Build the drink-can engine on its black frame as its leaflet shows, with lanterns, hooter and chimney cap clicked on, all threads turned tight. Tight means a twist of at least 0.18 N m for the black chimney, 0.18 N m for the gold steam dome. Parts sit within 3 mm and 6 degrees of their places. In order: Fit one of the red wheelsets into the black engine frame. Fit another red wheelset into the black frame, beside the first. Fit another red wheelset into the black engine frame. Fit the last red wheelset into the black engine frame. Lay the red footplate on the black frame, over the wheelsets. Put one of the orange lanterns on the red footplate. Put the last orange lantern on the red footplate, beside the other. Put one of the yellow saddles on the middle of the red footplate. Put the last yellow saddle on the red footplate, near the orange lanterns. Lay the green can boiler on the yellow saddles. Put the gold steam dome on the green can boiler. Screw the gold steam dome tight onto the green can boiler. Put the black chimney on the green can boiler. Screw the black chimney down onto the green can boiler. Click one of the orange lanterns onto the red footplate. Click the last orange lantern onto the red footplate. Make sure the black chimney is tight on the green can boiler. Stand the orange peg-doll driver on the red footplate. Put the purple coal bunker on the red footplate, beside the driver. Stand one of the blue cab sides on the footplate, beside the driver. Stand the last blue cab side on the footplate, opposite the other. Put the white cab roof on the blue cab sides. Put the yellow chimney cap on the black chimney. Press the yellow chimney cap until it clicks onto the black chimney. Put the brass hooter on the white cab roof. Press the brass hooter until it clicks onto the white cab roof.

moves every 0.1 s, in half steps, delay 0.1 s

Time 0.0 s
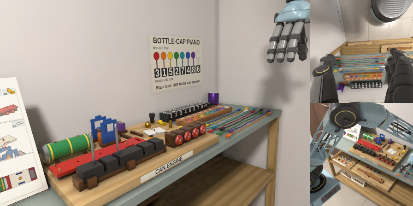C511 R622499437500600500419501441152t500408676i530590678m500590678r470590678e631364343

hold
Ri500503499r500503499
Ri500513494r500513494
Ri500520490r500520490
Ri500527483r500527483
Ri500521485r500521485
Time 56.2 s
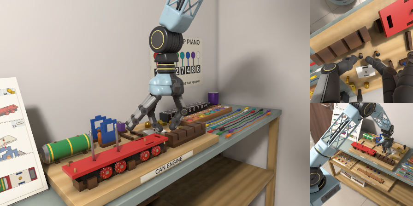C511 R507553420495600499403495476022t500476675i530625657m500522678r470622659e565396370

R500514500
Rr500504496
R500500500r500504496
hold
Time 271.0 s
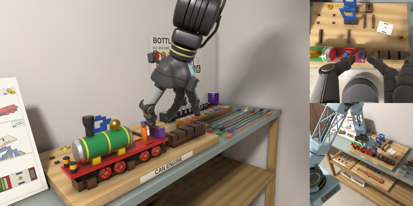C511 R502536389469589532575502566034t500470676i530625657m500527678r470624657e572371348

R502454500t500488500m500511500
R500454502500500498500t500489500m500510500
R496456502
R492468505498500498500
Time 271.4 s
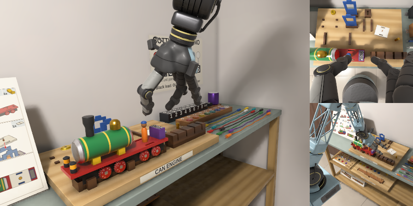C511 R503527389469589532575502566059t500458676i530625657m500540678r470624657e571364337

R493490507498500496500
R489504507498500496500
R487504507498500496500
R489500507498500496500
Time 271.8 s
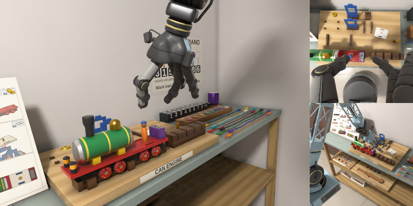C511 R500523390470590531575502566066t500454676i530625657m500543678r470624657e562361327

R486502505498500496500e443510461
R487504507498500496500e447512466
R489502509498500496500e454512472
R489502507498500496500
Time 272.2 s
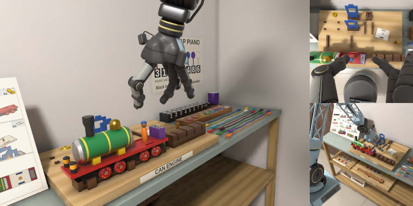C511 R497523391472592529575502566066t500454676i530625657m500543678r470624657e551363319

R487504507498500496500
R487504507498500496500
R471508516493498493500e451528486
R450512530489498489500e429546490
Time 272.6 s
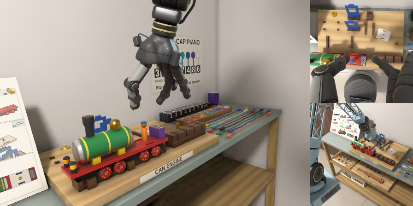C511 R495524393474593527575502566066t500454676i530625657m500543678r470624657e543366315

R433518540485498483500e420562503
R421520545482498481500e426572524
R418520551482498479500e436580547
R416522553482498481500e440588553
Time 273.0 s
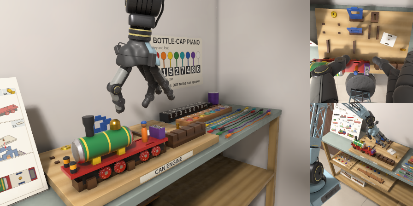C511 R482527400484597516574501567066t500454676i530625657m500543678r470624657e528378316

R420524549483498483500
R429524540485498487500
R443522535489498491500
R466514523
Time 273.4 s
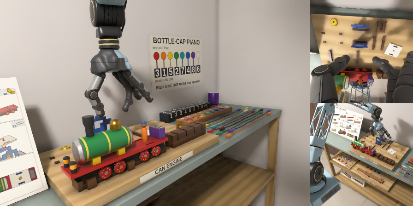C511 R465532410498600503573499568066t500454676i530625657m500543678r470624657e515398326

hold
R498498498500500502500
hold
hold
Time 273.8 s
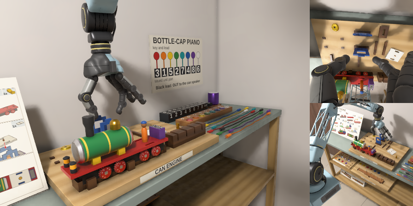C511 R460533412500600501573500569066t500454676i530625657m500543678r470624657e512404329

R500520502
R498536502
R498540502
R500528500
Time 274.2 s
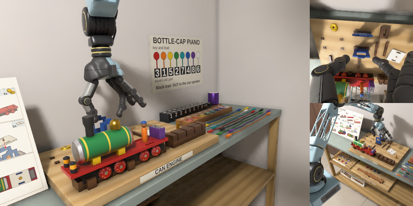C511 R460537413500600501573500569066t500454676i530625657m500543678r470624657e512406331

R502512500
R500504500
hold
hold
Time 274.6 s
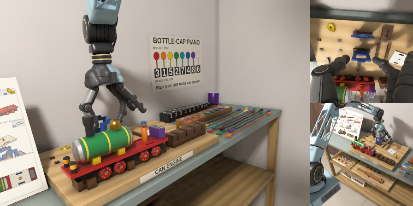C511 R460541413500600501573500569066t500454676i530625657m500543678r470624657e511408331

Rt500502500m500498500
Rt500505500m500495500
Rm500495500
Rt500505500m500495500
Rt500505500m500494500
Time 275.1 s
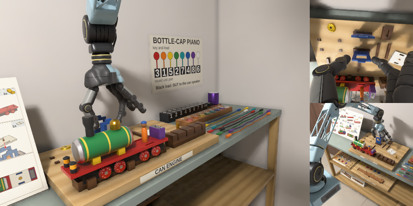C511 R460541413500600501573500569060t500457676i530625657m500540678r470624657e511408331

Rt500505500
Rt500505499m500492498
Rt500515497i500497503m500475493r500494505
R502496500t500525492i500493506m500461485r500493506
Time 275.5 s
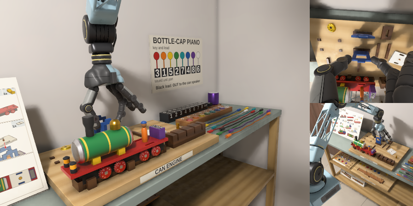C511 R460541413500600501573500569054t500460676i530625657m500538679r470624657e511408331

R504482498t500526492i500491508m500461485r500492506
R509466491i500492506m500462487r500492506
R526462474t500524494i500492506m500464488r500492506
R545466456t500523494i500494504m500465488r500492505
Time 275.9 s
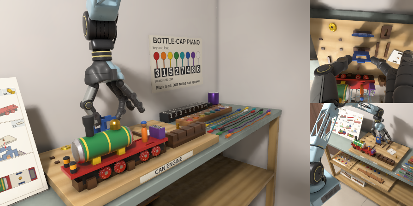C511 R461538412499600501573500569051t500461675i530615665m500536678r470615664e512405330

R560468443t500522495i500498501m500466489r500492505
R567470434500502498500m500467489r500492505
R571472432t500521495i500503498m500468490r500492505
R569478432r500492505
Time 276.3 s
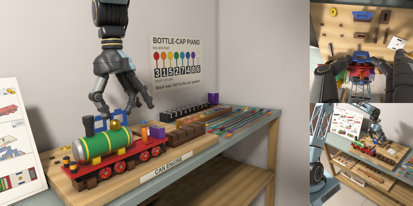C511 R472531401499600501573500568051t500461676i530604673m500536678r470606671e518391322

R562486443500500498500
R547496456t500520495i500503498m500470491r500497501
R524500476r500499500
Rr500499500
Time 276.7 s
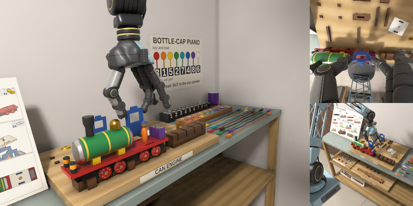C511 R485528389499600502573500568052t500461676i530605672m500536678r470598675e525380315

Rr500497501
hold
R502500500
R504506502498500500500
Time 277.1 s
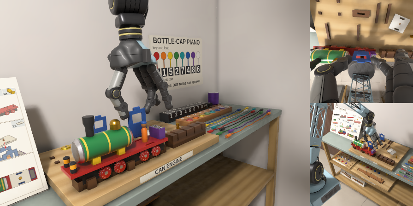C511 R486528388500600501573499568052t500461676i530605672m500536678r470595676e526379314

R504510504496502500500
R502508504
R500504502498500500500
hold
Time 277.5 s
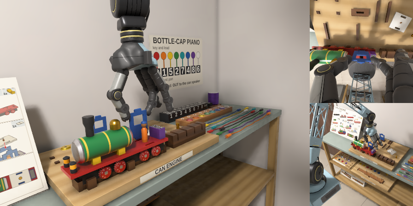C511 R487530388500600499574500567052t500461676i530605672m500536678r470595676e525380316

R500500500
hold
R500502498
hold
R500504500
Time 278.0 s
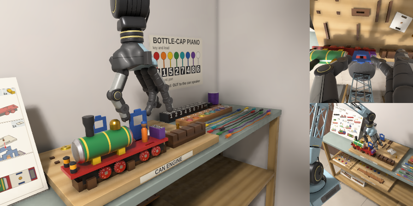C511 R487530388500600499574501568052t500461676i530605672m500536678r470595676e525380316

R500506500
R500510500
R500512500
hold
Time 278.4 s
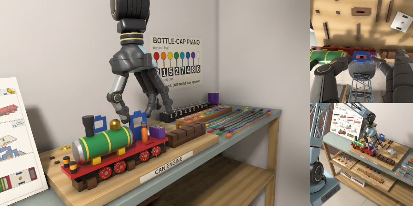C511 R487532388500600499574501568052t500461676i530605672m500536678r470595676e525381317

hold
hold
Rt500515497m500477494
Rt500505499i500501499m500492499
Rt500499500i500501500m500500501
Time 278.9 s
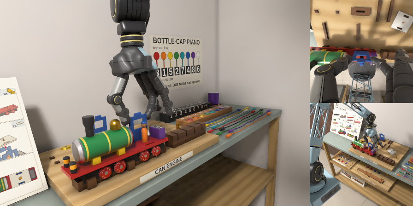C511 R487532388500600499574501568052t500461676i530605672m500536678r470595676e524382317

Rm500501500
Rt500499500i500502499
Rm500500499
Rt500497500i500501500m500502499r500502499
Rt500494500i500507495m500506500r500511494
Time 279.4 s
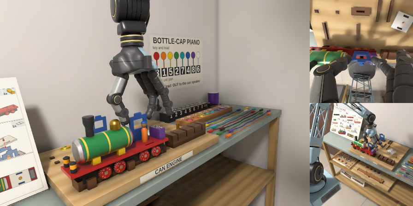C511 R487532388500600499574501568056t500459676i530605672m500539678r470595676e525382317

Rt500494500i500512491m500506500r500519489
Rt500497500i500510493m500503500r500520488
R500496500i500515488r500517488
R500472500r500511492
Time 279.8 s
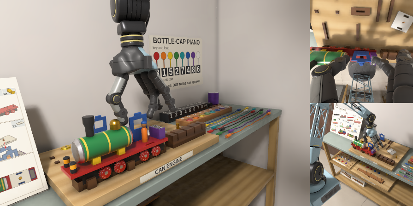C511 R487532388500600499574501568067t500454676i530612668m500544678r470612667e525382317

R500448500r500507494
R502458500i500505496r500504497
Ri500505496r500502498
R500502500i500505496r500501499
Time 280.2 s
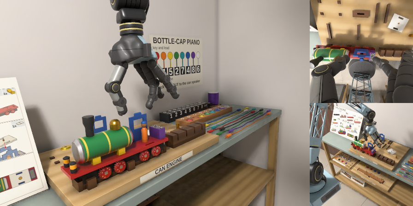C511 R487525388499600499574501567066t500454676i530620661m500544678r470623658e527378315

hold
hold
hold
R483498517502500502500
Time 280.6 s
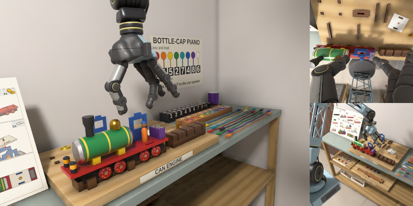C511 R487525388500600499574501568066t500454676i530624657m500544678r470624657e527378315

R465496535506500505500
R448502550509500507500e477526514
R439508561509498509500e474536520
R433512566511498509500e474540528
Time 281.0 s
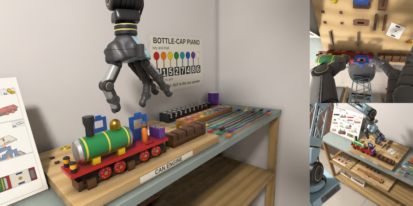C511 R480525395497600503574501567066t500454676i530625657m500544678r470624657e525381316

R433514568511500511500e478540530
R433516568511500511500e479542532
R433518568513498511500
R433520566513498511500
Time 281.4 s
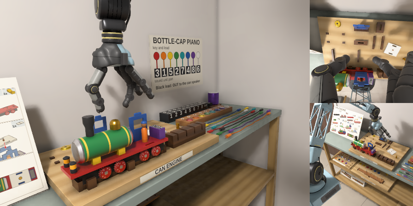C511 R466527409490599509573501568066t500454676i530625657m500544678r470624657e519391323

R437520561511500511500
R446520553511500511500
R459520541509500509500
R480512522
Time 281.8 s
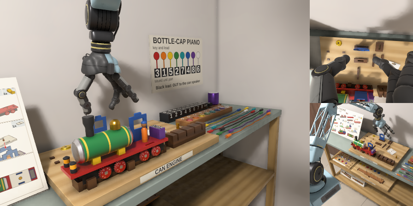C511 R452532422484597516572500569066t500454676i530625657m500544678r470624657e515401329

hold
R498500500
hold
R500504500
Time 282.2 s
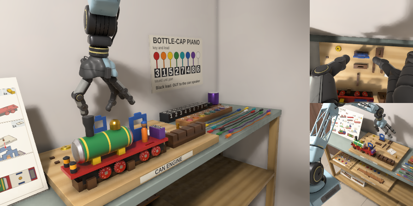C511 R449533425482597518572500569066t500454676i530625657m500544678r470624657e514404331

R500518500
R500536498502500500500
R498538498
R500528498
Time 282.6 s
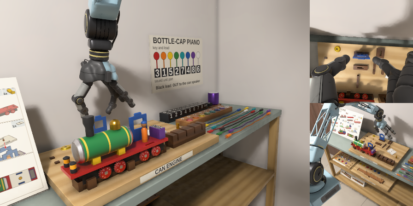C511 R449537425482597519572500569066t500454676i530625657m500544678r470624657e513406332

R502512500
R502504502
hold
hold
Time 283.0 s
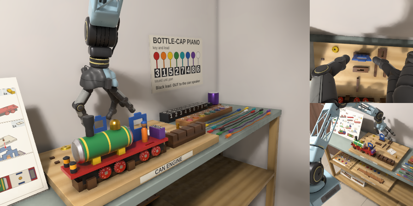C511 R449541424482596519572500569066t500454676i530625657m500544678r470624657e512407333

Rt500502500m500498500
Rt500505500m500495500
hold
Rt500505500m500495500
Rt500505500m500495500
Rt500505500m500495500
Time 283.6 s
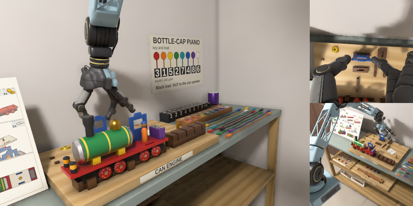C511 R449541425482596519572500569058t500458676i530625657m500539678r470624657e512407333

Rt500505499i500499501m500492498
Rt500515496i500496504m500475493r500494505
Rt500525493i500493506m500461486r500493506
Rt500527491i500491507m500459484r500492506
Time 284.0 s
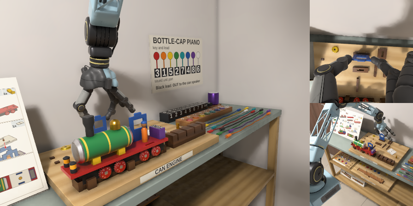C511 R449541425482596519572500569053t500461676i530624658m500537678r470623658e512407333

R500496500t500528492i500491507m500459485r500492506
R502482496t500526493i500494504m500461486r500492506
R507464491t500524493i500497502m500463487r500492505
R522452476t500523494m500464488r500492505
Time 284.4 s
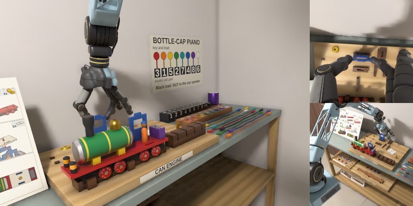C511 R449540424482596519572500569051t500462675i530609670m500536678r470613666e512406332

R537448459m500465488r500492505
R550442446t500522494r500492505
R557440439i500502498m500466489r500492504
R559440437500502498500r500493503
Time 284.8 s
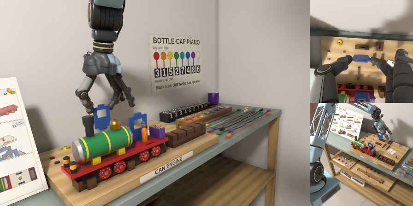C511 R456529417481596520572500569051t500462675i530605672m500536678r470603672e518393325

R561442437r500494503
R563446435
R567448434
R569454432
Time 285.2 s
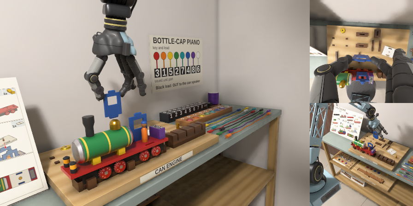C511 R469517403481596520573500568051t500462675i530602674m500536678r470596676e529376314

R569460430
R569474430500502498500
R569490434
R558516443
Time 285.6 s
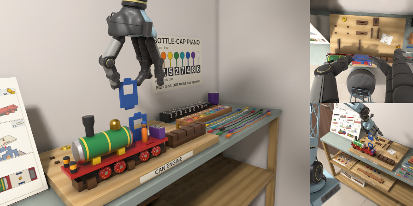C511 R484508389481596521574500568051t500462675i530602674m500536678r470595676e541363303

R545542460
R526568478
R513578491
R506570498
